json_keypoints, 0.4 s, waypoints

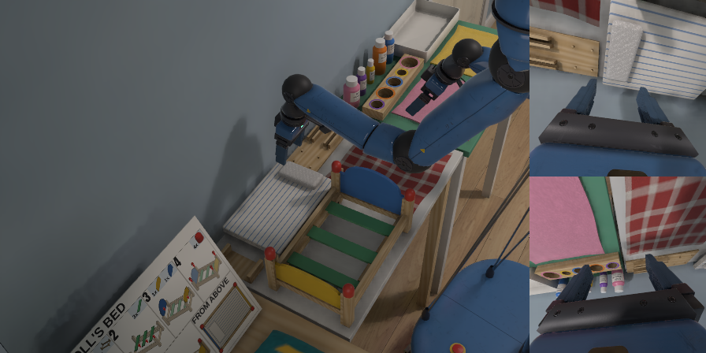R 459 -110 129, 49 9 -87, -18 98 0, 94. L 612 275 132, 17 3 -99, -18 98 0, 72. Base. Camera -254 1136 1312, 52 -46 -72, -72 -68 -9
{"right": {"points": [400.4, -121.2, 233.4, 469.5, -166.3, 129.3, 449.0, -54.2, 129.6]}, "left": {"points": [592.2, 270.8, 250.7, 604.2, 320.1, 132.6, 620.7, 229.7, 132.4]}, "base": [0.0, 0.0, 0.000]}

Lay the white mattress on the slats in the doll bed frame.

{"right": {"points": [400.1, -121.2, 233.5, 469.2, -166.3, 129.5, 448.7, -54.2, 129.7]}, "left": {"points": [588.8, 269.7, 176.0, 601.9, 319.2, 58.1, 617.6, 228.7, 57.7]}, "base": [-0.1, -0.1, 0.000]}
